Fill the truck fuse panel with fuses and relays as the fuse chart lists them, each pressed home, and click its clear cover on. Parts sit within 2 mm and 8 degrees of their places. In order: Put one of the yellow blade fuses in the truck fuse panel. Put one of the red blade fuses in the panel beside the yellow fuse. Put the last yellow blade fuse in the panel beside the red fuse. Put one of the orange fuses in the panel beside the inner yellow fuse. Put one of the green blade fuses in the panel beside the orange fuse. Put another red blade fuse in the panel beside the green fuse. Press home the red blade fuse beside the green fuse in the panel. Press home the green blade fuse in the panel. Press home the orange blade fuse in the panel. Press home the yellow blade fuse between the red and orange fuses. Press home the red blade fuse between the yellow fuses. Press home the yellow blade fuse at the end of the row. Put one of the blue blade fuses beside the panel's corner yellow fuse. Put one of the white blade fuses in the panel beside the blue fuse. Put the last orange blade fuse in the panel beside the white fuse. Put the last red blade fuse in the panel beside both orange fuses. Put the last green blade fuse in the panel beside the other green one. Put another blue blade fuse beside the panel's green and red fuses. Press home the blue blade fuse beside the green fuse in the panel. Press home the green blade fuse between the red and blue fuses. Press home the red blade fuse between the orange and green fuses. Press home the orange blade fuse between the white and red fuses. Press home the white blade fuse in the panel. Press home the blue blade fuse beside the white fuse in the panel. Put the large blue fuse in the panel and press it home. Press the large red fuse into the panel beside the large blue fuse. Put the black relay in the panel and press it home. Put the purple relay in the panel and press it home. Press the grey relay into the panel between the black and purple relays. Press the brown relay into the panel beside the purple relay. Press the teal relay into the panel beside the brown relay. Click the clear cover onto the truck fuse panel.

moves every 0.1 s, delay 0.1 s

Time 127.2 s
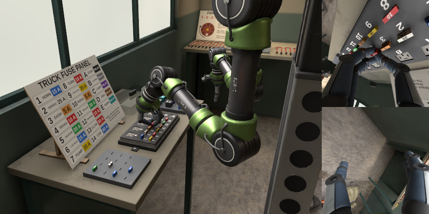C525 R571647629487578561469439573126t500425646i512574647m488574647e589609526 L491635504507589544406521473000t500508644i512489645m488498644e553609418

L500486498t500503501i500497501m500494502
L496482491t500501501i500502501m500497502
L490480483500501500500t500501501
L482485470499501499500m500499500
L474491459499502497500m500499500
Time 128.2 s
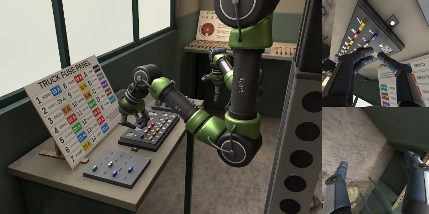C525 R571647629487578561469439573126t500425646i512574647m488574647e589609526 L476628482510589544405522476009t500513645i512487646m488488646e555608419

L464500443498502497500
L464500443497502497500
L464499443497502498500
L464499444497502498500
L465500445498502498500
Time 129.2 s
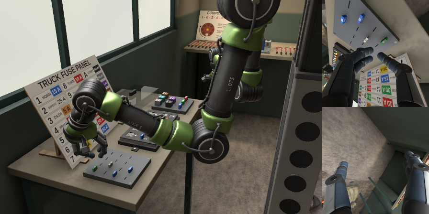C525 R570646629487578561469439573126t500425646i512574647m488574647e589609525 L448630438520590539406529481009t500513645i512487646m488488646e533607422

L499520497
L501513499
L501507500
L501502500
hold
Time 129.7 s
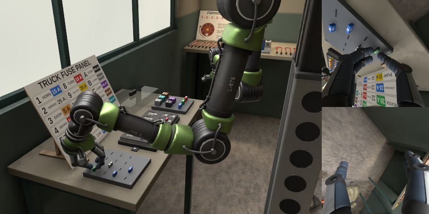C525 R571646629487578561469439573126t500425646i512574647m488574647e589609525 L447637436520590538406529481009t500513645i512487646m488488646e535607422

hold
L502501499t500498500i500503500m500502500
L503502499t500496498i500503499m500503499
L502502499t500497500i500503500m500503500
Lt500496500i500504500m500504500
L501500500t500497501m500504501
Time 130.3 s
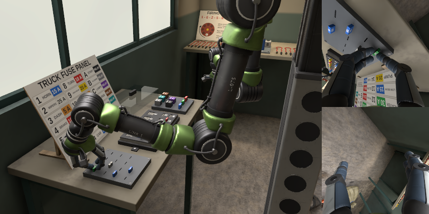C525 R571646629487578561469439573126t500425646i512574647m488574647e589609525 L447638436520590538406529480004t500511645i512490646m488490646e535608422

Lt500496500i500504500m500504500
Lt500497499i500503499m500502499
Lt500489494i500509496m500508496
Lt500481489i500516492m500514493
Lt500480487i500518490m500514492
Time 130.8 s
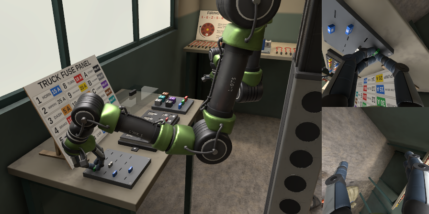C525 R571646629487578561469439573126t500425646i512574647m488574647e589609525 L448638436520590538406529480000t500507645i512492647m488496645e535608422

Lt500481489i500519490m500513493
Lt500482490m500511494
hold
hold
L500497499i500520490
L500494499
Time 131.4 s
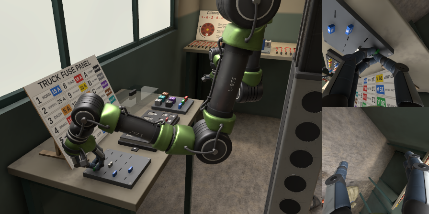C525 R571646629487578561469439573126t500425646i512574647m488574647e589609525 L448638436520590538406529480000t500504643i512492646m488500643e535608422

L500489500
L501484501
L504478504
L507475508
L513480519500500498500
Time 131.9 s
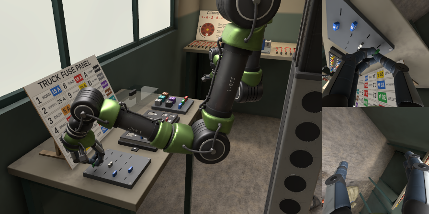C525 R570646629487578561469439573126t500425646i512574647m488574647e589609525 L448633436520590538406529480000t500504643i512492646m488500643e534607422

L520488530499499497500
L527495543499499495500t500483491
L533498552499499495500
L536498557499499495500
L537499558499499495500
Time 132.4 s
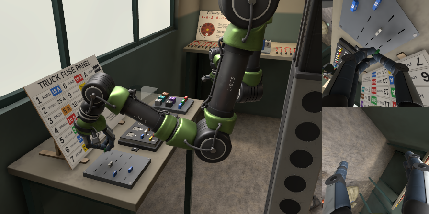C525 R571646629487578561469439573126t500425646i512574647m488574647e589609525 L456628450523590537408532479000t500504643i512492646m488500643e537608424

L537499559500498495500
L537500559500498494500
L537500559500499494500
L537500559499499494500
L537499559499499495500
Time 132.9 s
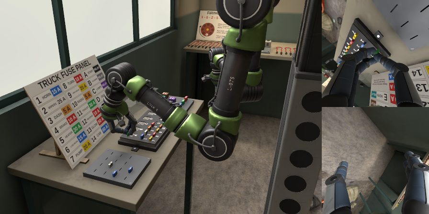C525 R571647629487578561469439573126t500425646i512574647m488574647e589609525 L472628476529589536411539476000t500504643i512492646m488500643e542608426

L537499559499499495500
L537499558500499495500t500484491i500521489
L535500555500498495500
L530503547500498495500
L524507538500499496500
